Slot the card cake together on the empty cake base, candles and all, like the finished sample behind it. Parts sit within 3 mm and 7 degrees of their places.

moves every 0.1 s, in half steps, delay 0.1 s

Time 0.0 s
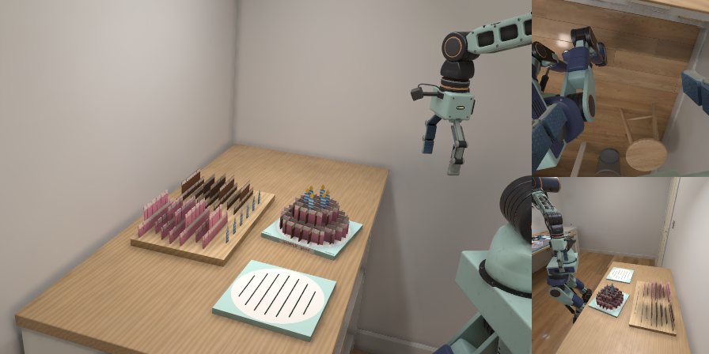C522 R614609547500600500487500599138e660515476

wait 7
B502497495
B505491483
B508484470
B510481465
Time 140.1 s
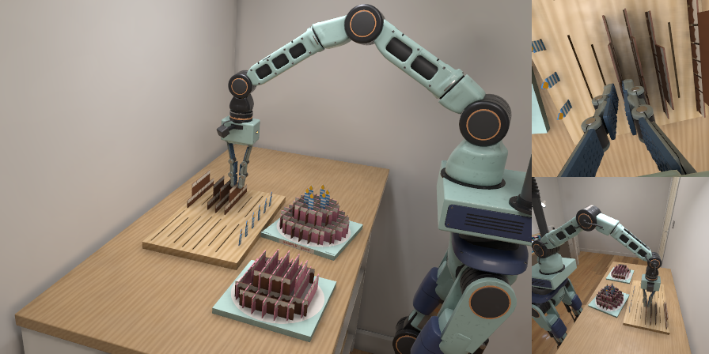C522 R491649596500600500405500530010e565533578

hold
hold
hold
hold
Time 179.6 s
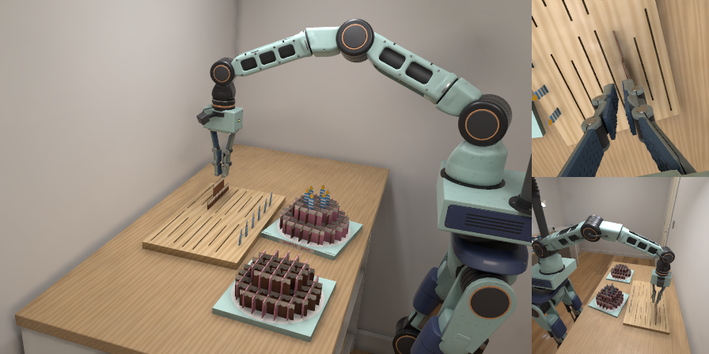C522 R479642598501600499406501535010e561544582

R495508512502492501500
hold
hold
hold
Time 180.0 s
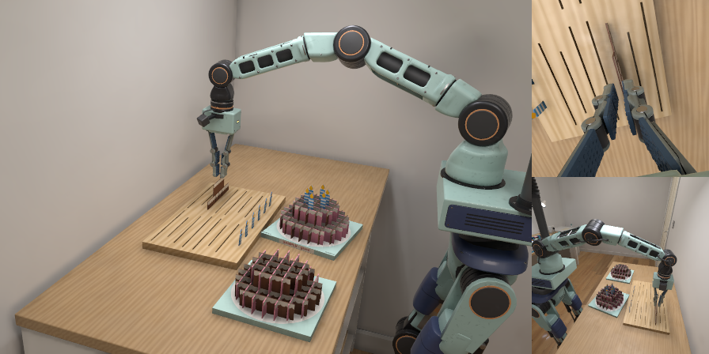C522 R478644600500600500405500530010e560548583

hold
hold
R501504498
R503510497
R503520497
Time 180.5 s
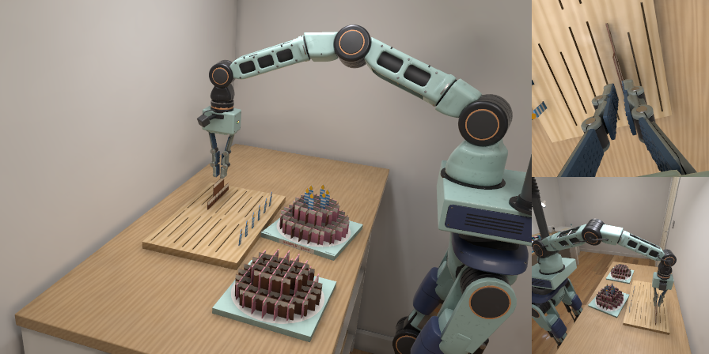C522 R478645600500600500405500530010e560548583

R501524498
R498522499
R497514500
hold
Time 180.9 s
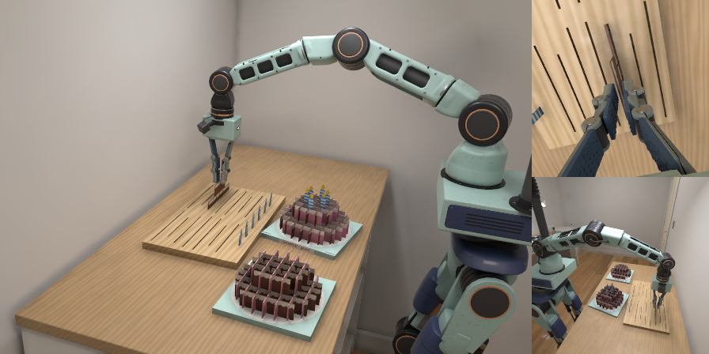C522 R478649600500600500405500530010e559550583

R500502500
R500500500500500500490
hold
hold
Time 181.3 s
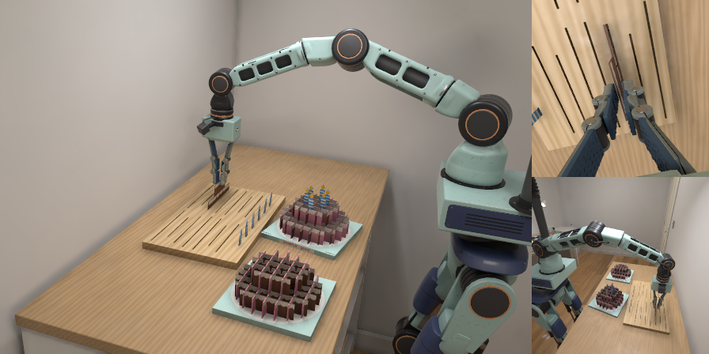C522 R478649600500600500405500530007e559550583

hold
hold
hold
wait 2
R500488500
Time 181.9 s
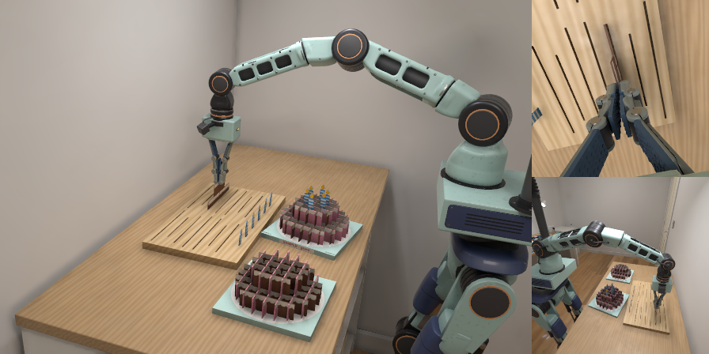C522 R478649600500600500405500530001e559550583

R500472500
R501446498
R501424498500502500500
R505412491500510500500
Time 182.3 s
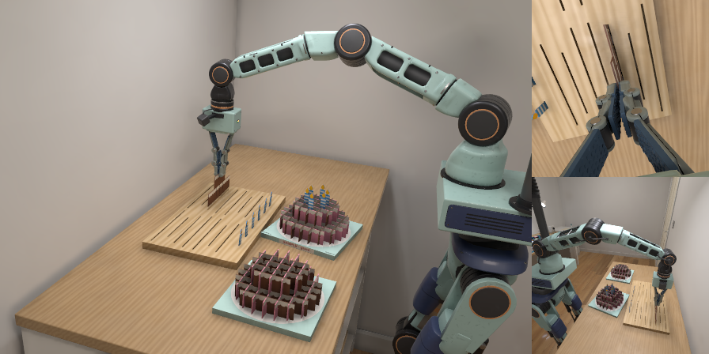C522 R478641600500600500405500530001e560547583

R510414477500518500500
R520434453500526500500e524440484
R530458433498534499500
R537478421498536499500
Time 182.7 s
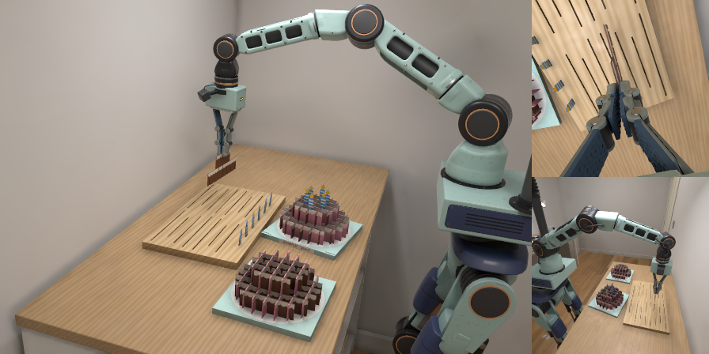C522 R481625592499600500411499545001e565535580

R537488415498536499500
R537496415500538500500
R537498415500538500500
R537500415498536499500
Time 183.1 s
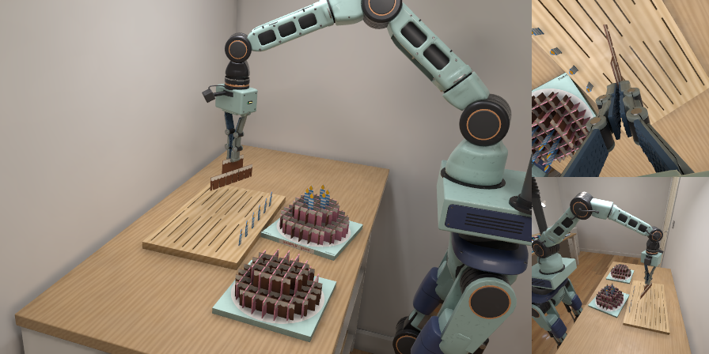C522 R489622575499600501427499568001e571522572

R537500415498536499500
R537500415498536499500
R540500415498536499500
R540500415500538500500
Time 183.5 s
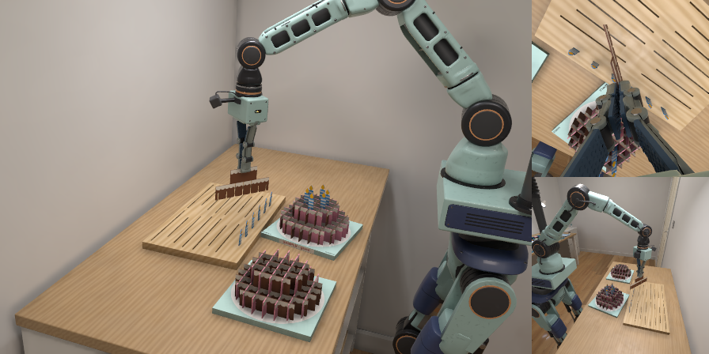C522 R497622556500600500448500585001e576514563

R537500415500538500500
R537498415498536499500
R537500415498536499500
R537500415499536502500
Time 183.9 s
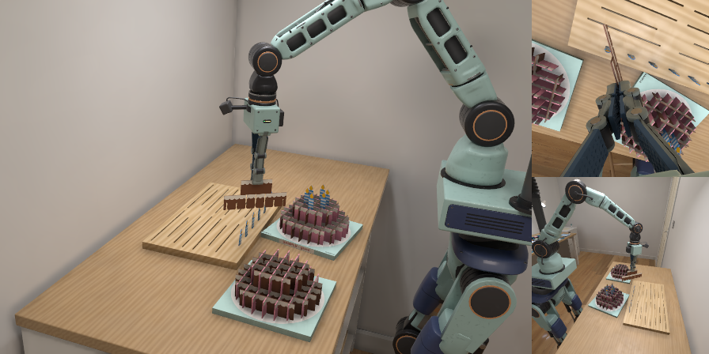C522 R506622538500600500473500596001e580508553

R536500417500536500500
R537500415498536499500
R537500415498536499500
R538502417500536500500
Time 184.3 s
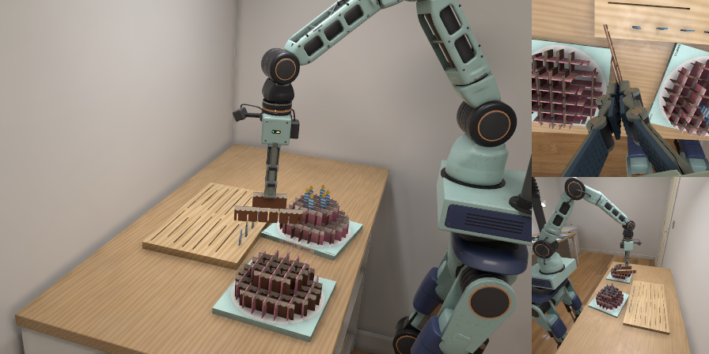C522 R514622520500600501501499600001e584505544

R537502415499536502500
R534506421497534500500
R531508431498532499500
R521510452498522499500
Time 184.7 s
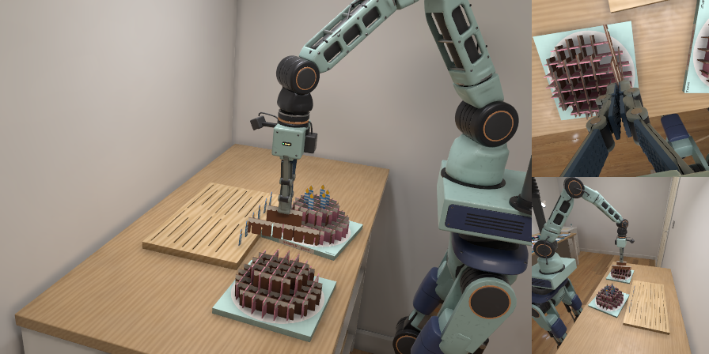C522 R522623503500600500527500596001e587503535

R512510471500512500500
R506506487498506499500
hold
hold
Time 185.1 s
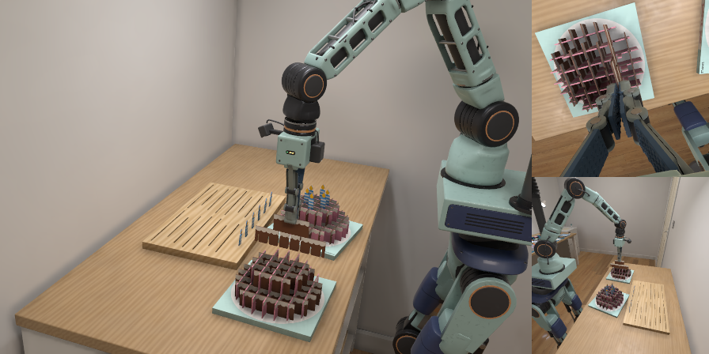C522 R524625497501600500535500594001e587504531

hold
hold
R499504502502500501500
R497508503
R497512503
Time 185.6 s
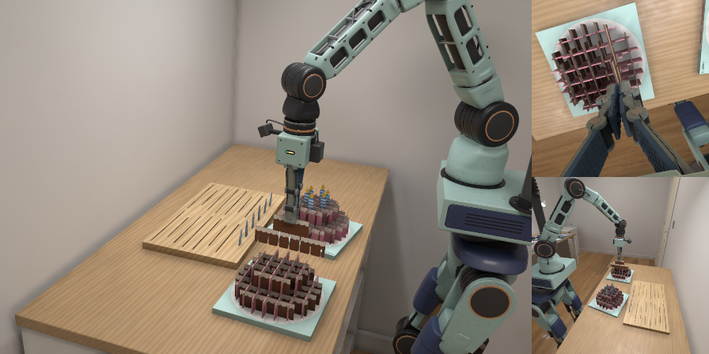C522 R524625497501600500535500594001e587504531

R499512502
R500510500
R500510500
R500510500
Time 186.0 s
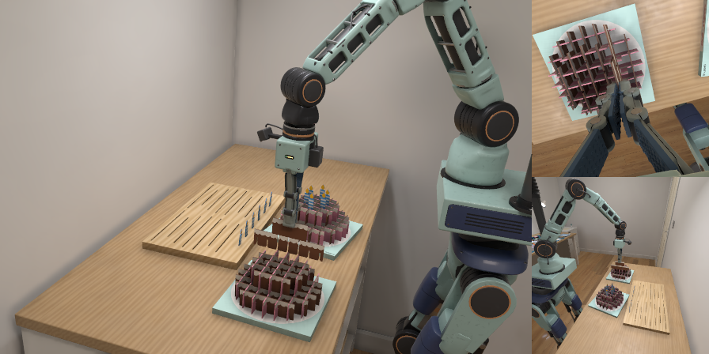C522 R524627497500600500535499594001e586505531

R500512500
R500512500
R500510500
R500510500
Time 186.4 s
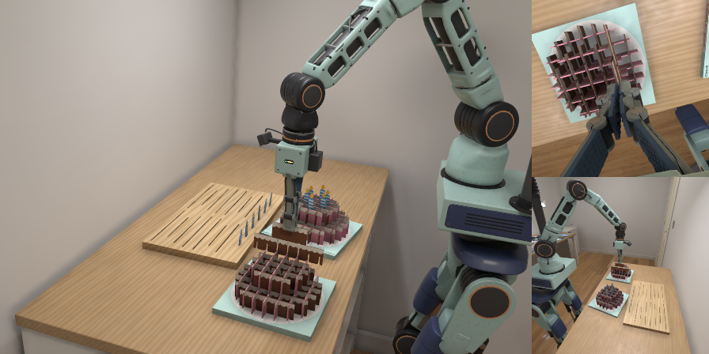C522 R524630497500600501535499594001e585505530

R500510500
R498510499
R501510498
R501512498
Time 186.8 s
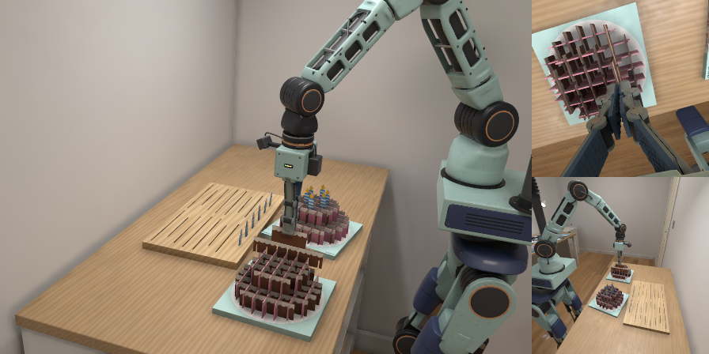C522 R524632497501600501535499594001e584506530

R500512500
R500512500
R500510500
R500510500
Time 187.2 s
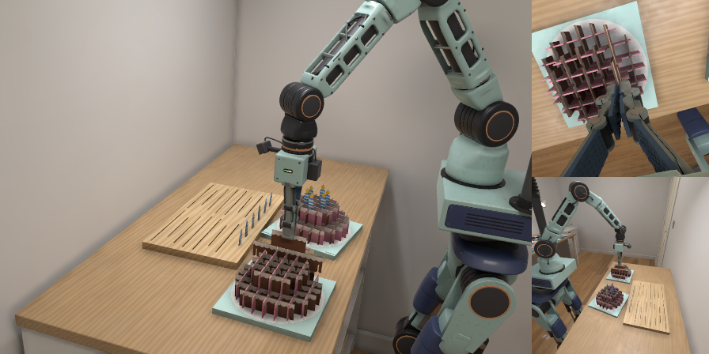C522 R524635497501600501535499594001e582507529

R500510500
R500512500
R500512500
R500512500
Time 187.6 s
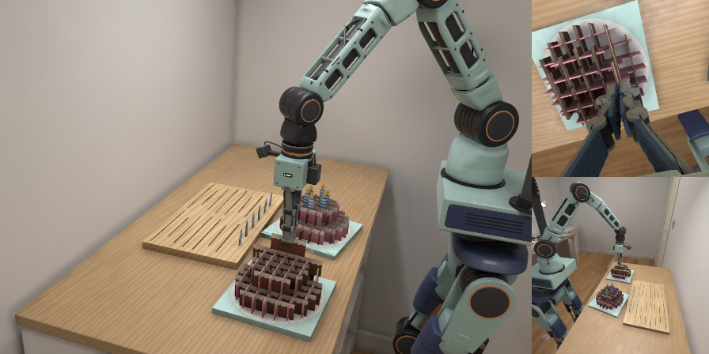C522 R524637497500600501535499594001e581508529

R500510500
R500510500
R500510500
R500510500
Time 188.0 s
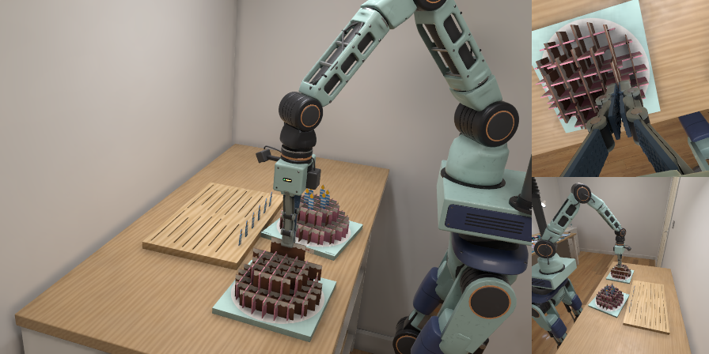C522 R524639497501600501535499594001e580509528

R500512500
R500512500
R500512500
R500510500
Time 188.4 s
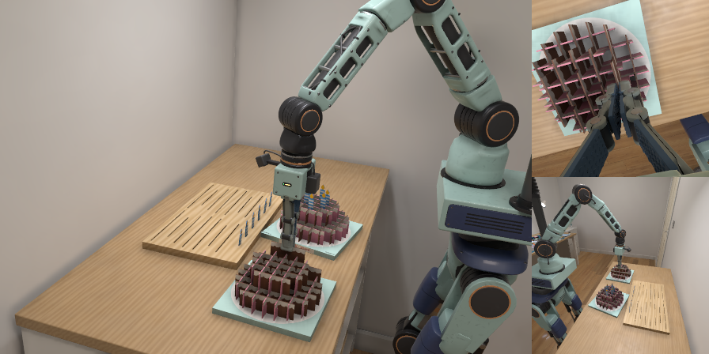C522 R524642497500600501535499594001e579510528

R500510500
hold
R500502500
hold
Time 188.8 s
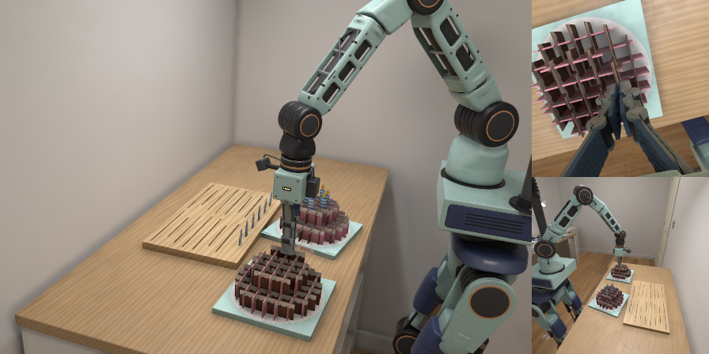C522 R524644497500600501535499594001e578511527

hold
R500500500500500500510
R500500500500500500504
R500496500
R500490500
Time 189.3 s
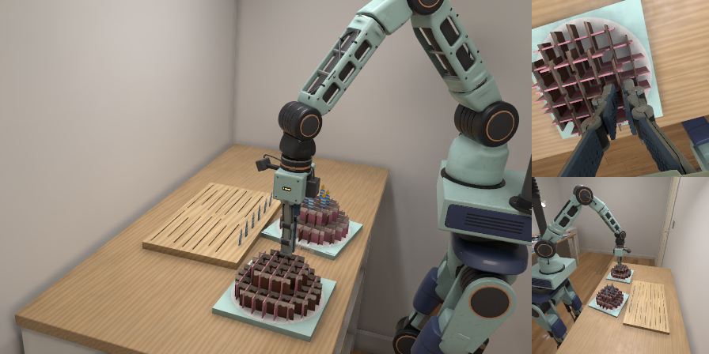C522 R524644497500600501535499594011e578511528

R502486501
R500486503
R502490507
R504498511
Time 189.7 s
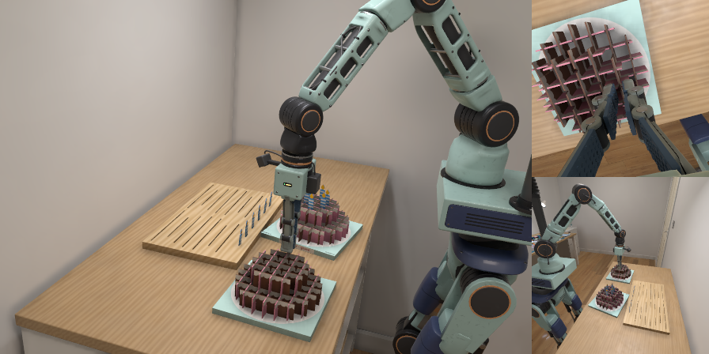C522 R524641497500600501535499594010e579510528

R505506512
R502512507
R500516503
R500516500
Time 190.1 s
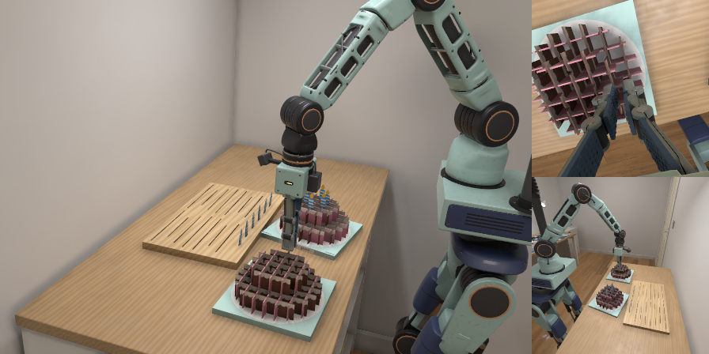C522 R525642499500600500535499594010e579510529

R503512500
hold
R500504500
hold
